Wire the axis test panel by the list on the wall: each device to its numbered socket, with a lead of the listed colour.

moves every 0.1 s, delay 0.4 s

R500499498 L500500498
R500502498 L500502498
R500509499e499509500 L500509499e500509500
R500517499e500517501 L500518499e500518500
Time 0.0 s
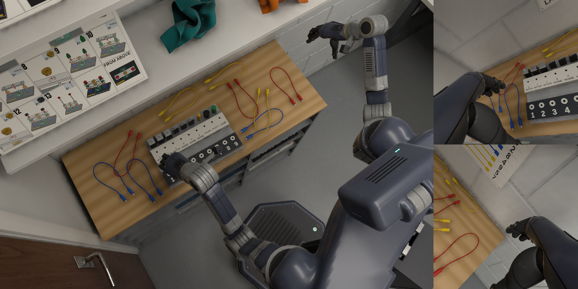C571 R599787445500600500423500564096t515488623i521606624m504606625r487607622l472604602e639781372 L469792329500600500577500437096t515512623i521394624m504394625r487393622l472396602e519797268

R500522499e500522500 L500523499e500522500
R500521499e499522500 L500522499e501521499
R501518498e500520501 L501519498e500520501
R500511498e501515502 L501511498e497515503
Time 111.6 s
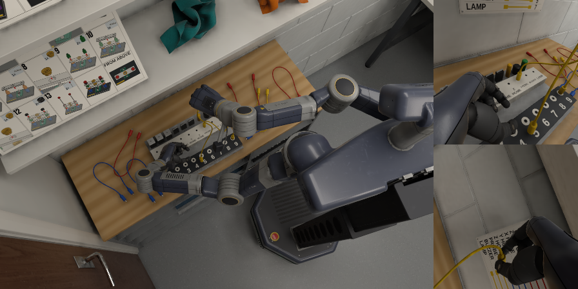C571 R486759376491586550411471535002t516535624i517558626m507545563r490543556l478541551e588732368 L470835355569571513518501402011t515472624i515435626m507456574r490460566l478461560e512798311

hold
hold
hold
L513507494494500502500
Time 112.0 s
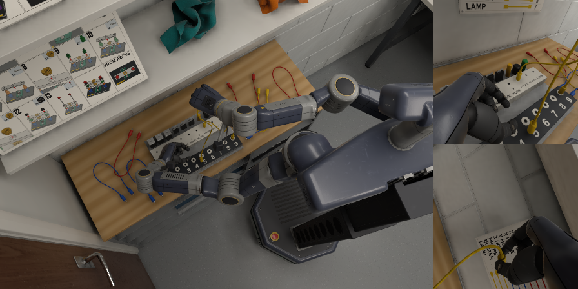C571 R486759376491586550411470535002t516535624i517558626m507545563r490543556l478541551e588732368 L470835355569571513518501402011t515472624i515435626m507456574r490460566l478461560e512798311

L523515490489501504500
L526514493490501503500
L523509498493500502500
R502499499 L518506501496500501500
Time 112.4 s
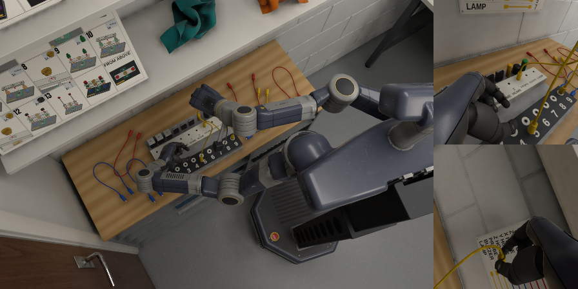C571 R486759376491586550411470535002t516535624i517558626m507545563r490543556l478541551e588732368 L470835355569572512518500402011t515472624i515435626m507456574r490460566l478461560e512798311

L513504501
L508502500
hold
hold
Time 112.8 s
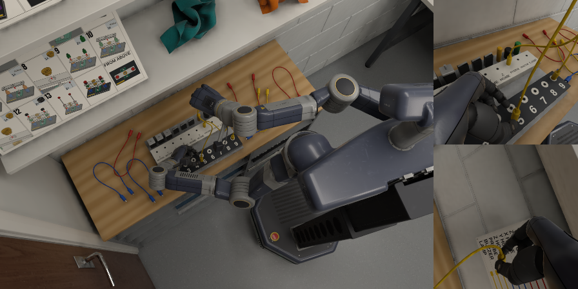C571 R486759376491586550411470535002t516535624i517558626m507545563r490543556l478541551e588732368 L480841352566576502518487402011t515472624i515435626m507456574r490460566l478461560e522805310

hold
hold
hold
hold
L501500499
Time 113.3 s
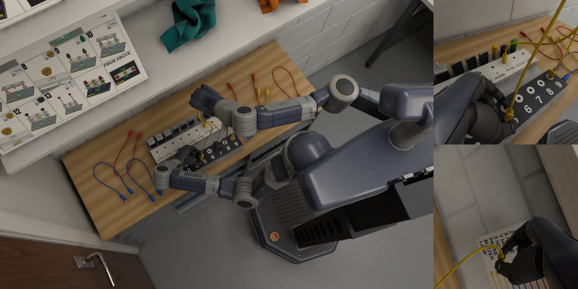C571 R486759376491586550411470535002t516535624i517558626m507545563r490543556l478541551e588732368 L483842353566575501517487402011t515472624i515435626m507456574r490460566l478461560e526807310

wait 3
Lt500495500i500506500
hold
Lt500495500i501506500
Lt500496500i501506500
Lt500498500i500503500
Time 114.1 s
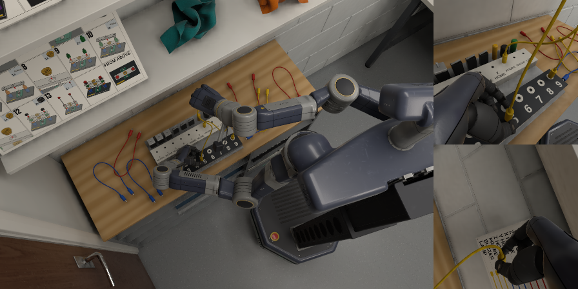C571 R486759376491586550411470535002t516535624i517558626m507545563r490543556l478541551e588732368 L483843352566575501517487402011t515472624i515435626m507456574r490460566l478461560e525807310

Lt501495498i501507497r500500499l501500499
Lt501488496i502513495m500500497r500500497l501500497
Lt502483494i503517493
Lm500500497r500500497
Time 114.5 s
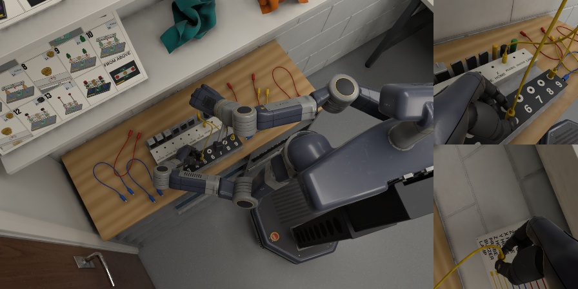C571 R486759376491586550411470535002t516535624i517558626m507545563r490543556l478541551e588732368 L483843353566575501517487402003t515467625i516441626m507456574r490460566l478461560e525807310

Lt502483494m500500497r500500497l500500498
Lm500500497l500500498
Lm500500497r500500497l501500498
Lm500500497r500500497l501499498
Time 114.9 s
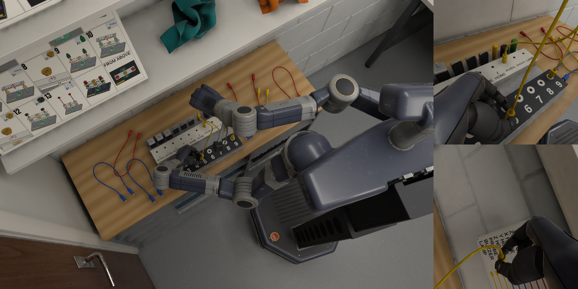C571 R486759376491586550411470535002t516535624i517558626m507545563r490543556l478541551e588732368 L483843352566575501517487402002t515466624i516443625m507456571r490460563l479461557e525807310

R502500499 L501497498503500499500
R502502499 L500493496509500498500m500500497r500499497l500500498
R502503499 L499493502510500497500m500500497l500500498
R502503499 L499496516
R502502500 L500498520502500500500m500499498r499499499l500499499
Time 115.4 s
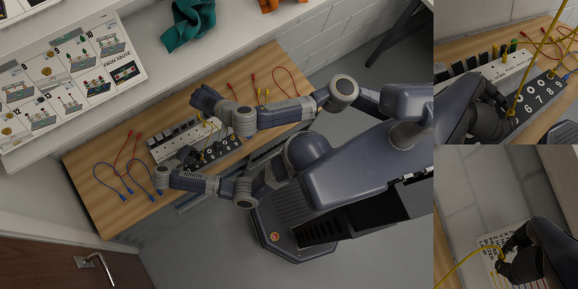C571 R486759376491586550411470535002t516535624i517558626m507545563r490543556l478541551e588732368 L483843353566575502517487402001t515466624i516443625m507456567r490460559l479460554e525807310

L501498511
hold
L502499499m500500499r500498499l500499499
hold
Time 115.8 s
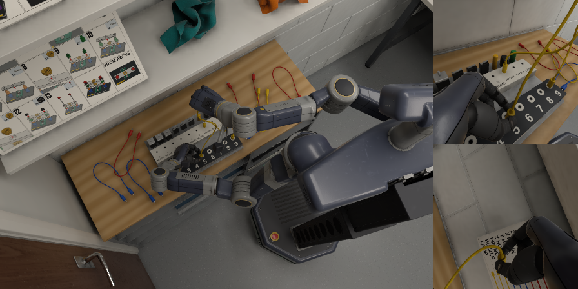C571 R486761375491586550411470535002t516535624i517558626m507545563r490543556l478541551e588732368 L482841357568573509517497401002t515466624i516443625m507456564r491459557l479460552e524806311

hold
hold
L500502500
L500504500
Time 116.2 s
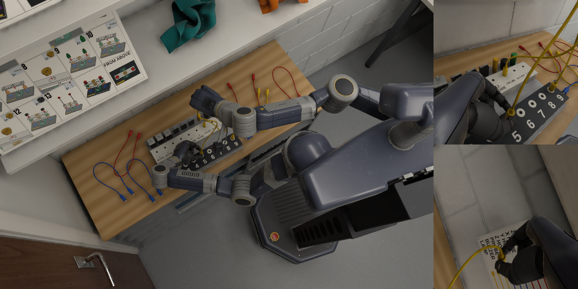C571 R486761376491586550411470535002t516535624i517558626m507545563r490543556l478541551e588733368 L482840358568573510517497401002t515466624i516443625m507455563r490458556l478458551e524806312

Rt504517494 L501505500
L502505499
L502506499
L503506499500500500500
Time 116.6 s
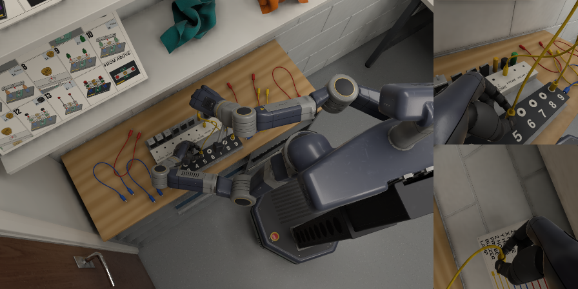C571 R486761376491586550411470535002t516535624i517558626m507545563r490543556l478541551e588733368 L482841358568573510517497401002t515466624i516443625m507455563r490457556l478458551e524806312

L503505499
hold
hold
Rt501517494
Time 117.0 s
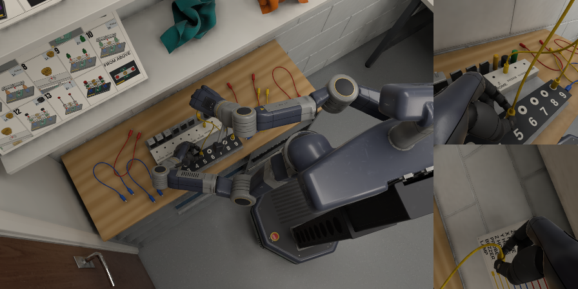C571 R486761376491586550411470535002t518535624i517558626m507545563r490543556l478541551e588733368 L482844358568573510517497401002t516466624i516443625m507455563r490457556l478458551e524806312

hold
hold
L502505499t500481493i503519492
L503507499t500477491i504523490
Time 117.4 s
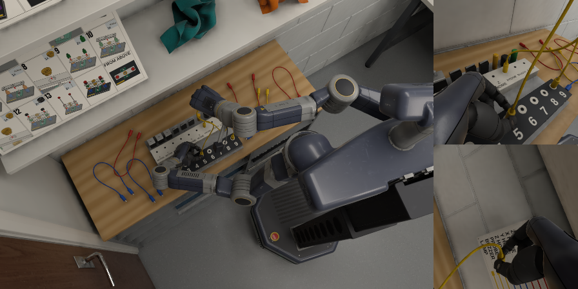C571 R486761376491586550411470535002t518535624i517558626m507545563r490543556l478541551e588733368 L482844358568573510517498401002t517466624i516443625m507455563r490457556l478458551e524806312

L503508499t500476490
L503509499i505524489
L502507499
L501505499
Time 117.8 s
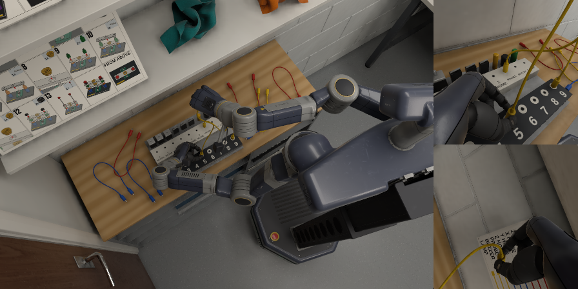C571 R486761376491586550411470535002t517535624i517558626m507545563r490543556l478541551e588733368 L482845358568572510517498401002t517465624i516443625m507455563r490457556l478458551e524806312

L501503499
hold
hold
R502499499 L503505498
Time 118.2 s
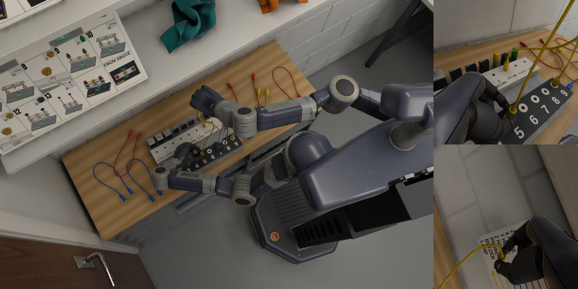C571 R486761376491586550411470535002t517535624i517558626m507545563r490543556l478541551e588733368 L482846358568573510517498401001t517465623i516443625m507455562r490457556l478458551e523806312

L504508498
L504509498
Rt500517494 L504510498t499477491
Lt501477491
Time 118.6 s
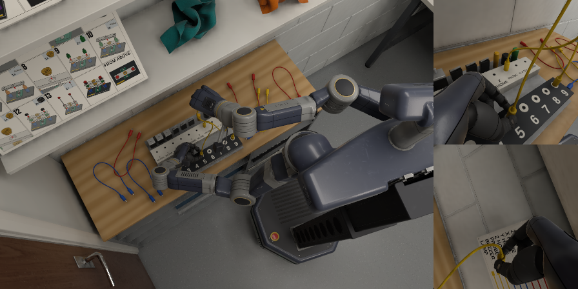C571 R486761375491586550411470535002t517535624i517558626m507545563r490543556l478541551e588733368 L482846358568573510517498401001t517465623i516443625m507455562r490457556l478458551e523806312

hold
L504504499
L502501499
L502500499
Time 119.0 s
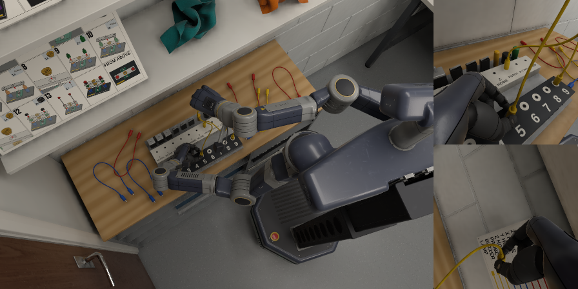C571 R486761376491586550411470535002t517535624i517558626m507545563r490543556l478541551e588733368 L482847358568573511517498402001t518464623i516443625m507455562r490457556l478458551e523806312

hold
hold
Lt500481493i503520492
Lt500493498i501508498
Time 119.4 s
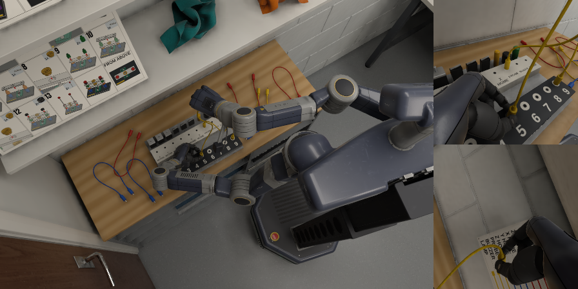C571 R486761376491586550411471535002t516535624i517558626m507545563r490543556l478541551e588733368 L481847358568573510517498401001t518465624i516443625m507455562r490457556l478458551e523806312

Lt500501500i500499500
Lt500502500i500498500
Lt500503500i500498499
Lt500504500i500497500
Lt499505500i499494499m500500502r500501502l500501501
Lt498503500i499495500m500501507r500502506l501502505
Lm500501505r500501505l500502504
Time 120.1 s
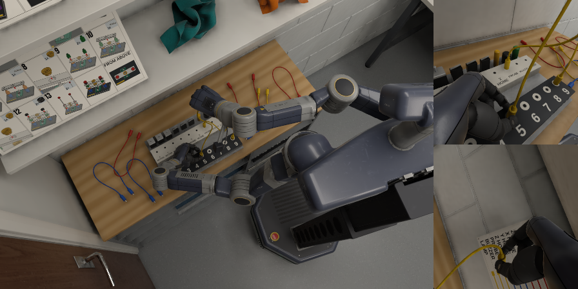C571 R486761376491586550411470535002t516535624i517558626m507545563r490543556l478541551e588733368 L482847358568573510517497401004t518466624i516440626m507455562r490457556l478458551e523806312

Lm499501508r500501503l501502504
R502501500 Lr500502504l500501504
R504515505497501501500 L501495499m500500505
R507532511494503501500 L501490499t499501501m500500502
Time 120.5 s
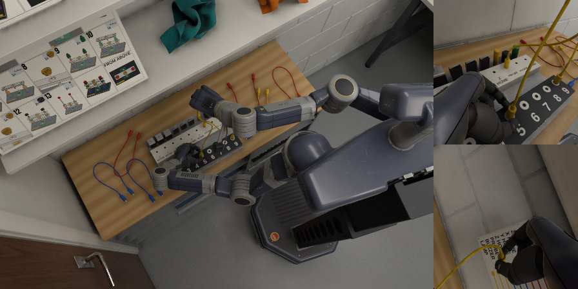C571 R486761376491586550411470535002t516535624i517558626m507545563r490543556l478541551e588733368 L482847358568573510517497401011t517471624i515435625m507456565r490458558l478459552e524806312

R508540515490505502500 L502487500m500500502r500500502l501500502e498499496
R508541515486506503500 L502485500
R508538514484507504500 L501482499500499499500r500499501
R508535513484507505500 L501479499r500499501
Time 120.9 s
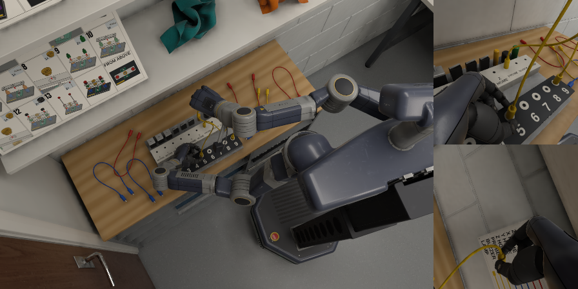C571 R486764376491587548411471536002t516535624i517558626m507545563r490543556l478541551e589734370 L482847358568573510517497401011t516471624i515434625m506457573r490461564l478461558e524806312

R508533512484507505500 L501476500501499499500
R508533512484507505500 L500475501501498499500
R507532512484507506500 L497476505
R507531512485507507500 L493477510501498500500
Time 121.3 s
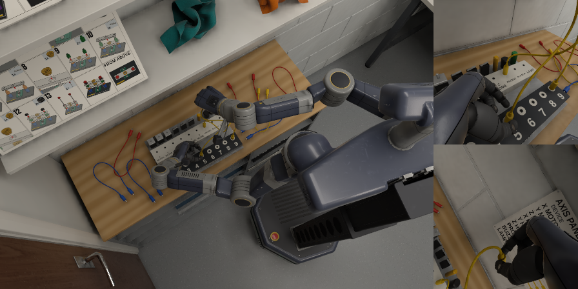C571 R489782382491594532416475548002t516535624i517558626m507545563r490543556l478541551e591743380 L482840358568572510518497402012t515472625i515434625m506457574r490460566l479461560e524806311

R507531512485507507500 L491479513501498499500
R507532511485507508500e514521514 L490482514501498499500
R508533511486507508500 L489483515501498499500
R508534511486507508500 L489483516501498499500
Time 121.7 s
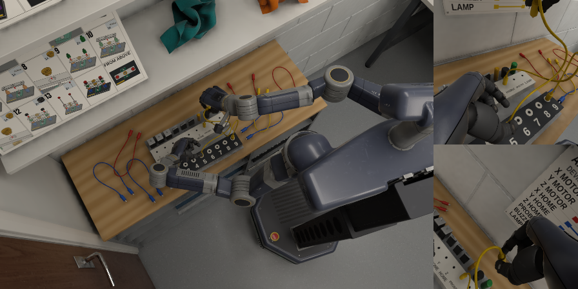C571 R491797387485598510424482562002t516535624i517558626m507545563r490543556l478541551e596752388 L481830359569571512520497402012t515472625i515434625m506457574r490460566l479461560e522805311

R508535511486507509500 L489484516501498500500
R508538511487508510500 L488484516501498500500
R507540509488507510500 L488485516501498500500
R506541506489506509500e511523496 L489486516501498500500
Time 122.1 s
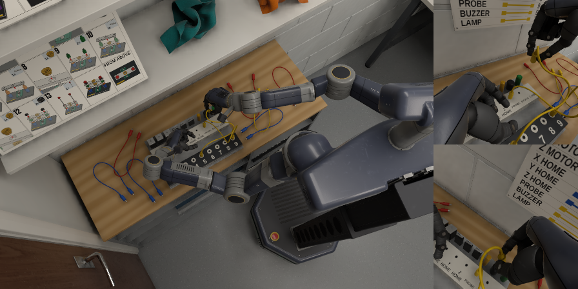C571 R493811392474596490433489573002t516535624i517558626m507545563r490543556l478541551e602762394 L476822365569570515523498403012t515472625i515434625m506457574r490460566l479461560e517802314

R504535503493504506500e505516493 L490487514
R502528500497502503500t503517494i502483493e499510490 L492489511
R501515498499501502500 L496493507
R502505499
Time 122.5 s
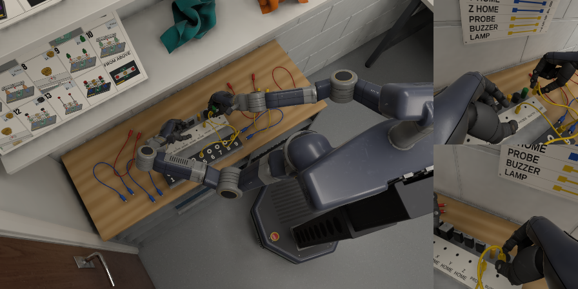C571 R495827396459588475442496581002t516535624i517558626m507545563r490543556l478541551e610775396 L470816373569570518525499403012t515472625i515434625m506457574r490460566l479461560e511798317

hold
hold
hold
L501499499
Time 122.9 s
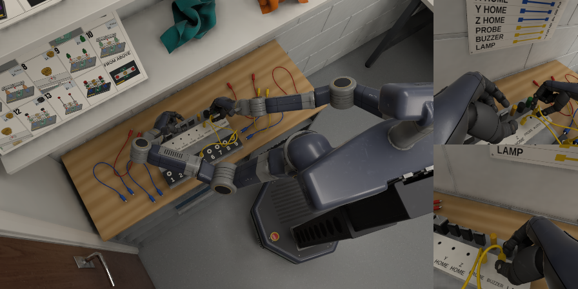C571 R495840396453583471446499584002t516535624i516558626m507545563r490543556l478541551e611780393 L466811378569570518526500403012t515472625i515434625m506457574r490460566l479461560e507794320

R501498499
R500498499
hold
hold
hold
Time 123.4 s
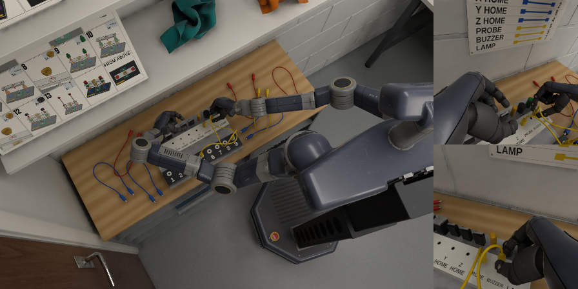C571 R495840396452583471446499584002t516535624i516558625m507545563r490543556l478541551e611780393 L466811378569570519526500403012t515472625i515434625m506457574r490460566l479461560e507794320

R502502500501500502500
R503506500501500503500
R503507499
R502505499500500501500
R502506499
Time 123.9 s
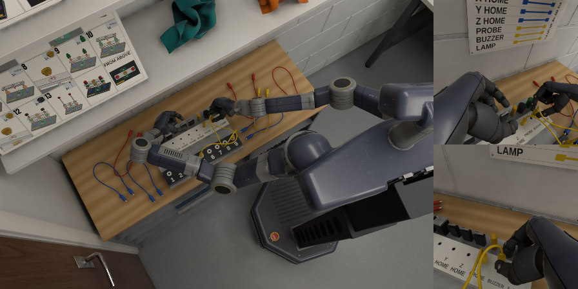C571 R495839396452583471446498584002t516535624i516558625m507545563r490543556l478541551e611780393 L466811378569570519526500403012t515472625i515434625m506457574r490460566l479461560e507794320

R503507500
R504505499t501516494
hold
hold
